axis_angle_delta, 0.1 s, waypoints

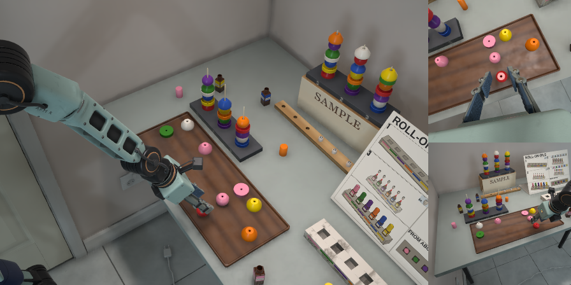R 590 -158 68, 49 -8 -87, -17 -99 0, 45. Camera 197 -749 1091, 39 53 -75, 80 -60 -1

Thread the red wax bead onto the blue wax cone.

position: 0.1 -0.1 -0.7
